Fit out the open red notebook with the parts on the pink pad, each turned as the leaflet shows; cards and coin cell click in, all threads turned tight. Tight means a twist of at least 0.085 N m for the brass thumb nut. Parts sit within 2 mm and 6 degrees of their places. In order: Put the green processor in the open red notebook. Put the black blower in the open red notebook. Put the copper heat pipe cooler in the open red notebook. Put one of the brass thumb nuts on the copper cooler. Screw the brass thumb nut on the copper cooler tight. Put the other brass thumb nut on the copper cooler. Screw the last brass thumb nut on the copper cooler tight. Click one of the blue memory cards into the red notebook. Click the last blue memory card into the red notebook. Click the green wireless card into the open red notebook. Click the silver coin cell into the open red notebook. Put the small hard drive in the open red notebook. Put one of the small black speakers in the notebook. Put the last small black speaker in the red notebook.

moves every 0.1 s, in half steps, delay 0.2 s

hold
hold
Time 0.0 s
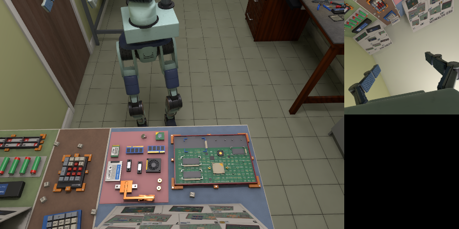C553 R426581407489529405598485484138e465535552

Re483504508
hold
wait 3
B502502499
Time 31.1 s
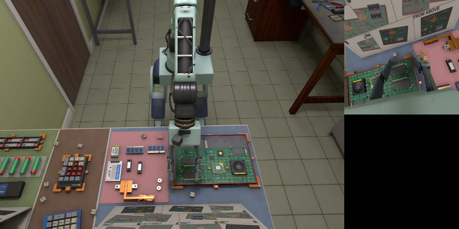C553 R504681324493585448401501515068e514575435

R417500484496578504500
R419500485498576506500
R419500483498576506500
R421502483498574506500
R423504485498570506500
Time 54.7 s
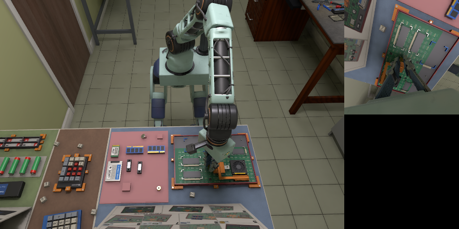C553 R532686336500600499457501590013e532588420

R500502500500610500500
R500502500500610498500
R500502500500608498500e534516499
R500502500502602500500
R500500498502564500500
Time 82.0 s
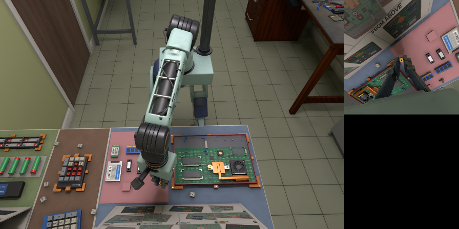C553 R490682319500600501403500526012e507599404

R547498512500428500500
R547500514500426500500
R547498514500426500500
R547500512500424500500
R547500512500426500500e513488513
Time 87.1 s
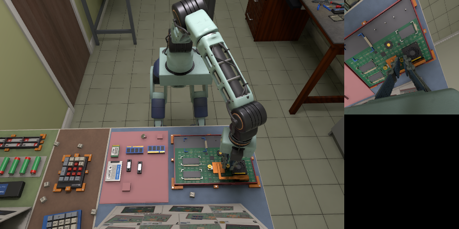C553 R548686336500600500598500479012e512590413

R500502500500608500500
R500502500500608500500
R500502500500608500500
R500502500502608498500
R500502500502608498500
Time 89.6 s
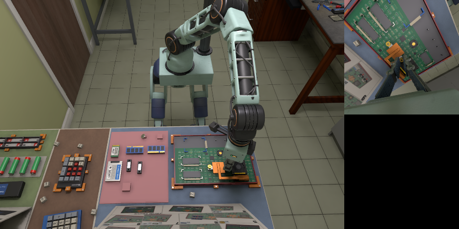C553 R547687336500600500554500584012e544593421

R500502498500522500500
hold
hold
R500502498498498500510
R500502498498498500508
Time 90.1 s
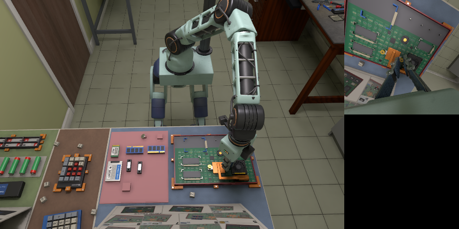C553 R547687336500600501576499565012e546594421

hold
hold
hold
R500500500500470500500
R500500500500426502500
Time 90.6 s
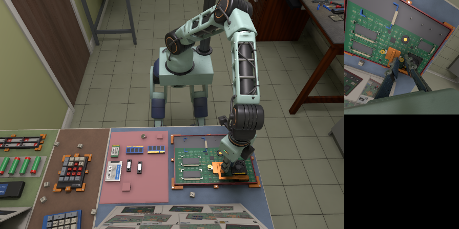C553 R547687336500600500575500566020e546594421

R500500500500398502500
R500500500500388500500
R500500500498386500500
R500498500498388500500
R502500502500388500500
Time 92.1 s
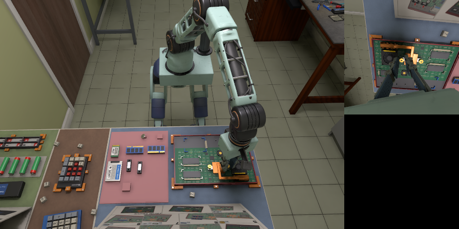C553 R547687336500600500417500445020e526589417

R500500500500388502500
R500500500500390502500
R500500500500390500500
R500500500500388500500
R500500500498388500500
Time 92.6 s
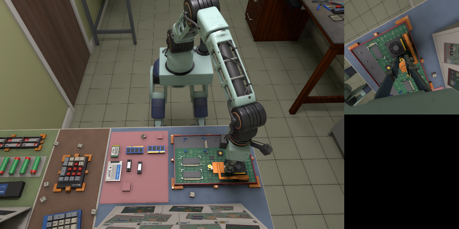C553 R547687336500600500507500400020e519589415

R500500500498390500500e484502495
R500500500500388502500
R502500500500388502500
R500500500500390500500
R500500500500418500500
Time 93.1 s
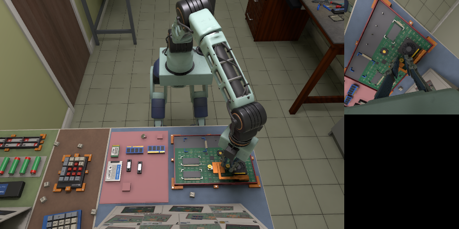C553 R548687336500600500591500457020e514590413

R500500500500462500487
hold
hold
hold
hold
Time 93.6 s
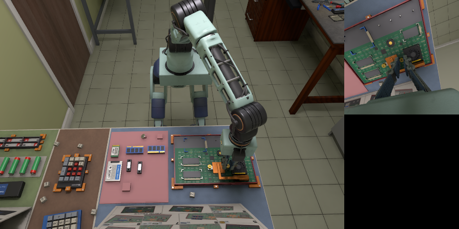C553 R547687336500600500600500493012e511591412

hold
R500500500500544500500
R500500500500588500500
R500500500500604500500
R500500500500602500500
R500500500500604498500
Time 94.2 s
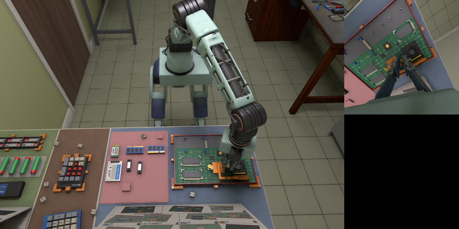C553 R547687336500600500588500453012e514590413

R500500500500604498500
R500500500500602500500
R500500500502604500500
R500500500502604500500
R500500500500604500500
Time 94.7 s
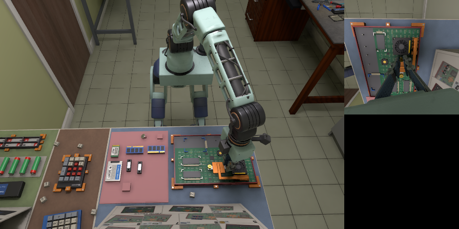C553 R547687336500600500510500401012e520589416

R500500500500604500500
R500500500500604500500
R500500498500604500500
R500500498500604498500e528502507
R500500498500602498500
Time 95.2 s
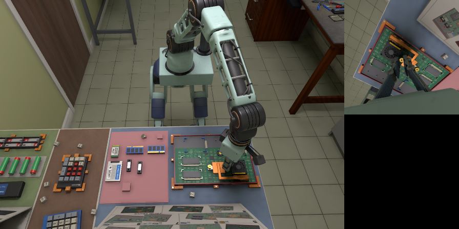C553 R547687336500600500423500436012e526589417

R500500498500602500500
R500500498502606500500
R500500498500604498500
R500500498500604498500
R500500498500602500500
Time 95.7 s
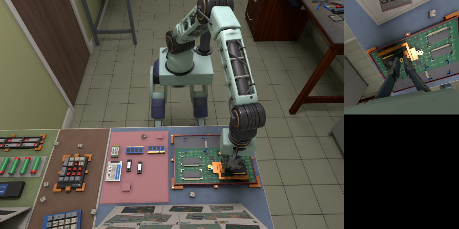C553 R548687336500600500404500529012e533590419

R500500498500604500500
R500500498500604500500
R500500498500602500500
R500500498500604500500
R500500498500604500500
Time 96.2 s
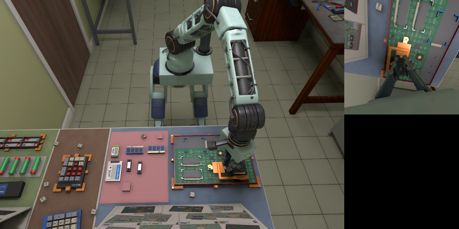C553 R548687336500600500471500596012e539591420

R500500498500604500500e530512505
R500500498500602500500
R500500498500596500500
R500500500500560500500
R500500500500520500500
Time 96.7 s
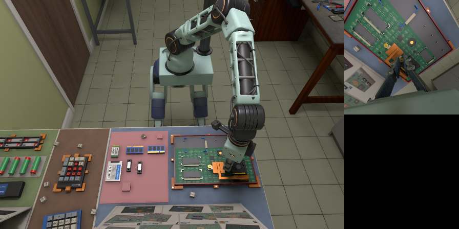C553 R548687336500600500563500578012e546594421

hold
R500500498500500500500
hold
R500500500500500500510
R500500500500500500507
hold
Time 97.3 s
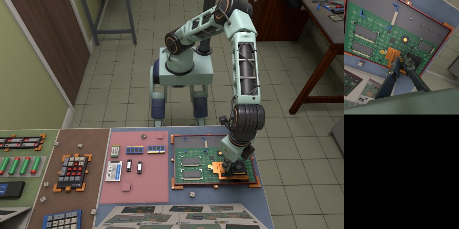C553 R548687336500600500575500566013e546595421

hold
hold
R500502500500470500500
R500502500498424500500
R498500500498398500500
R500498500500390500500
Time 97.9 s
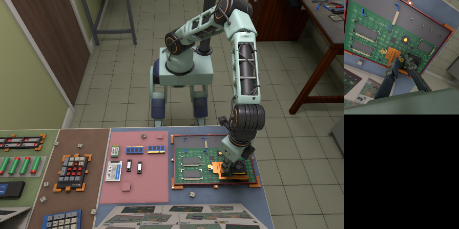C553 R548687336500600500564500577019e544594421

R500500500500388502500
R500500500498386502500
R500500500500386500500
R500498500500390500500
R500500500500390500500e482494497
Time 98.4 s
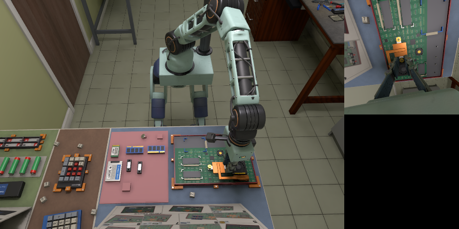C553 R548687336500600499464500593019e537591420

R500500500498390500500
R500500500500388500500
R498500500500388502500
R500500500498388502500
R500500500498388500500
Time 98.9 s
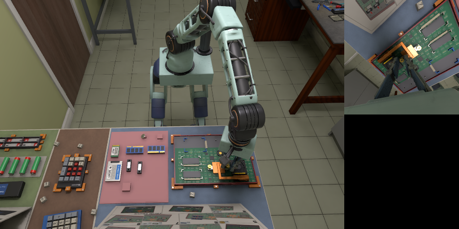C553 R547687336500600500401500515019e531589418

R500500500500388500500
R500500500500388502500
R500500500500388502500
R500500500500390500500
R500500500500388500500
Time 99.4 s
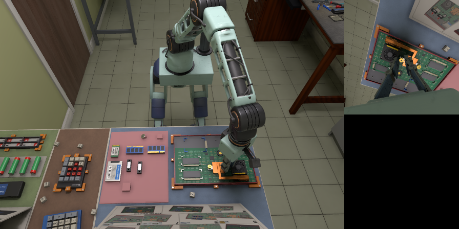C553 R548687336500600500438500421019e524589416

R500500500498388500500
R500500500498390500500
R500500500500388502500
R500500500500388502500
R500502500500386500500
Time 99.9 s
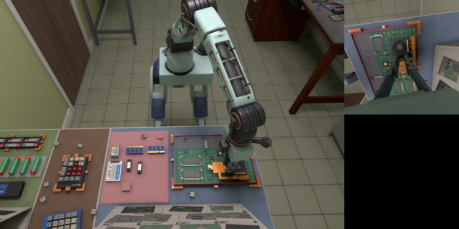C553 R547687336500600500537500407019e517589414

R500500502498388500500
R500500500498388500500
R500498500500418500500e490504496
R498500500500464500487
R502500500
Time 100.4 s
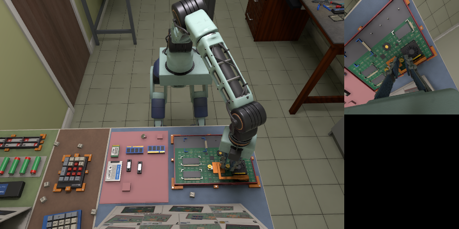C553 R547687336500600500599500485019e511591412

hold
hold
hold
hold
R500500500500544500500
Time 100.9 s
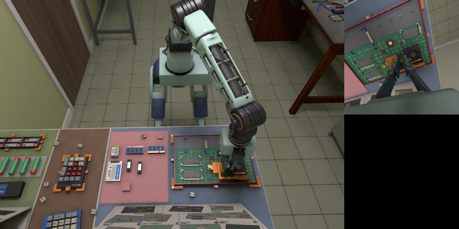C553 R547687336500600500600500493012e511590413

R500500500500586500500
R500500500500604500500
R500500500502604500500
R500500500502604500500
R500500500500602500500
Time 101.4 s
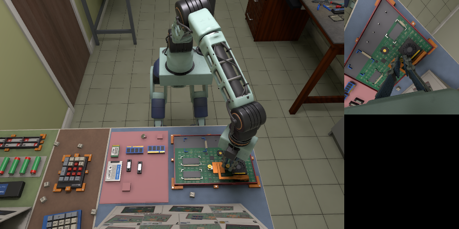C553 R548687336500600500571500429012e516590414

R500500500500604500500
R500500500500604498500
R500500500500604498500
R500500500502602500500
R500500500502604500500
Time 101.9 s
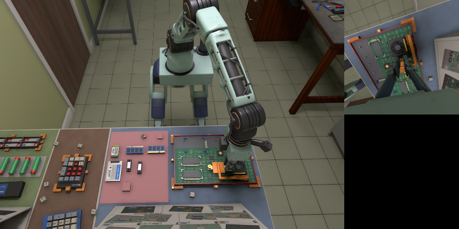C553 R548687336501600500481500402012e521589416

R500500500500604500500
R500500500500604500500
R500500500500602498500
R500500500500602498500
R500500500502604500500
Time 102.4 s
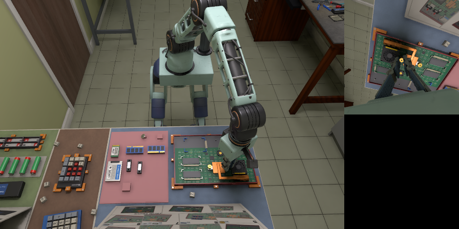C553 R547687336500600499408500461012e527589418

R500500500502604500500e530506505
R500500500500604498500
R500500500500604498500
R500500500500604500500
R500500500502602500500
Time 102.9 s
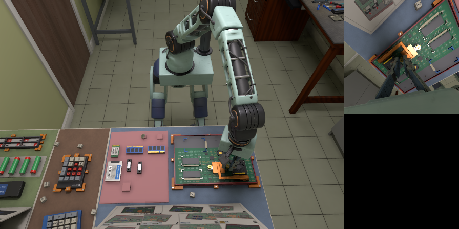C553 R547687336500600500417501556012e534590419

R500500500502604500500
R500500500500604500500
R500500500500604500500
R500500500500604500500
R500500498500602500500
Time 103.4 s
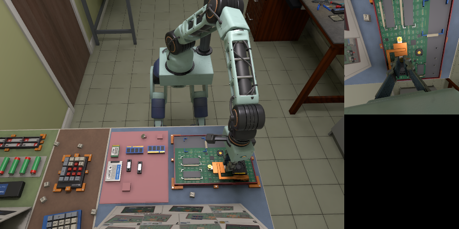C553 R547687336500600500500500600012e540592420

R500500498500604500500e530514503
R500500498500596500500
R500500498500560500500
hold
hold
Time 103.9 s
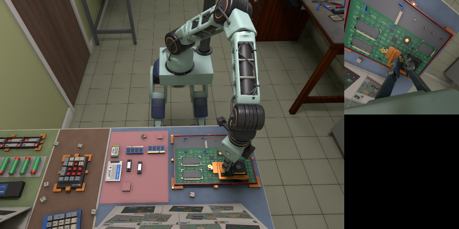C553 R547687336500600500575500567012e546595421

hold
R500500498500500500510
R500502498500500500508
hold
hold
R500500500500472500500
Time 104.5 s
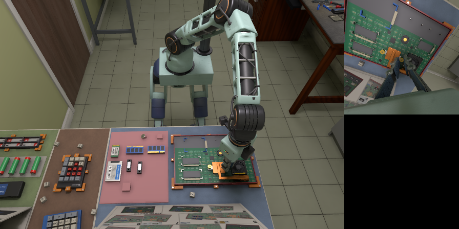C553 R548687336500600500576500565020e546595421

R500500500498426500500
R500498500498396500500
R500498502500388502500
R500500500500384502500
R500500500500384500500
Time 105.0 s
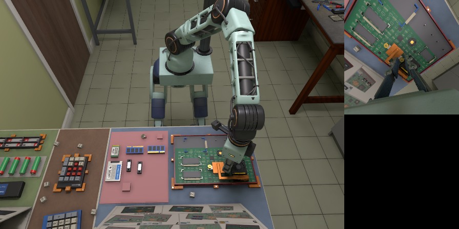C553 R548687336500600500528500596020e541592421

R498500500500386500500
R500500500498384500500
R500500500498386500500
R500500502500386500500e480496495
R500500500500384502500
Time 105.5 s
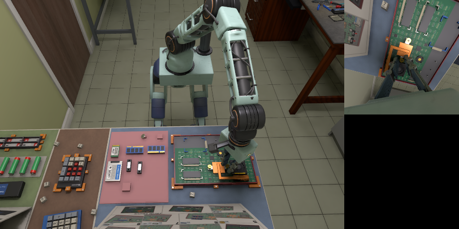C553 R548687336500600499428500569020e534590419

R500500500500384502500
R500500500500384500500
R500500500500384500500
R500500500498384500500
R500500500498386500500
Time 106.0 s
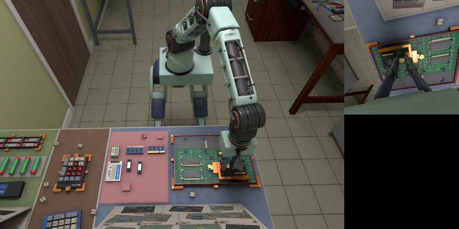C553 R547687336500600500405500467020e527589417

R500500500500386502500
R500500500500384502500
R500500500500410500500
R498500500500456500500
R500500500500490500486
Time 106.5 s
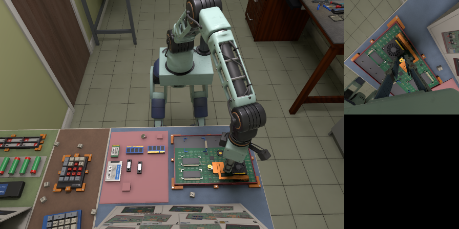C553 R548687336500600500483500401020e521589415

hold
hold
hold
hold
hold
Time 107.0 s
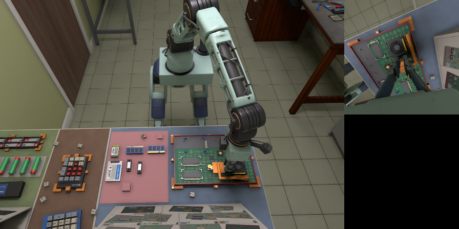C553 R547687336500600500493500400012e520589415

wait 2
R500500500500540500500
R500500500500580500500
R500500500500594500500
R500500500500592500500
R500500500500594500500
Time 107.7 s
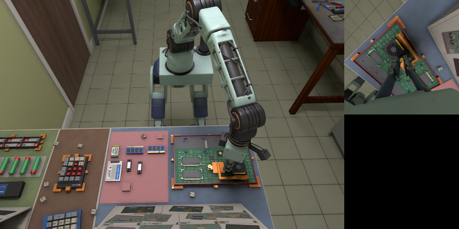C553 R547687336500600500449500414012e523589416

R500500500500594498500
R500500500500596498500e526502507
R500500500502596500500
R500500498502594500500
R500500500500594500500
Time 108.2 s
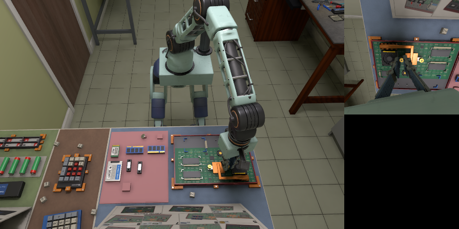C553 R547687336500600500401500487012e529589418

R500500500500594500500
R500500500500590500500
R500500500500576500500
R500500500500558500500
R500500500500540500500
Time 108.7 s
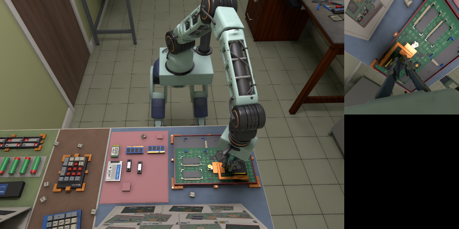C553 R548687336500600500423500564012e535590419

R500500500500526500500
R500500500500518500500
R500500500500518500500
R500500500500518498500
R500500500500518498500
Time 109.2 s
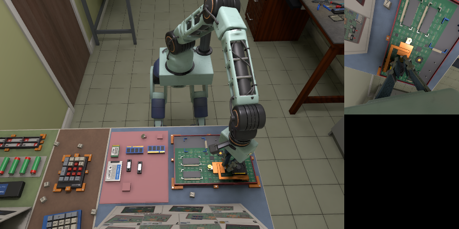C553 R548687336500600500443500582012e536591420

R500500500500518500500
R500500500500516502500
R500500500500516500500
R500500500500518500500
R500500500500518500500
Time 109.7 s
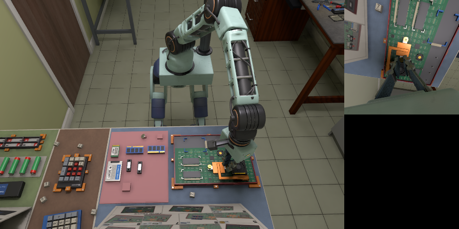C553 R548687336500600500456500590012e537591420

R500500500500492500500
hold
hold
hold
hold
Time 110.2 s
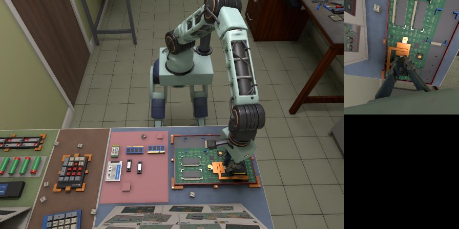C553 R548687336500600500457500590012e537591420

R500500500500500500510
R500500500500500500507
hold
hold
R500498500
R500492500
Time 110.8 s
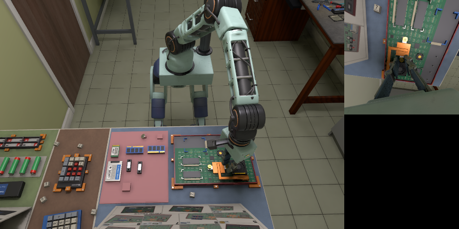C553 R548687336500600500457500590019e537591420

R494486502500498500500
R484482505498492502500
R468480509496484506508
R451478516494476510500
R429482523493466512516
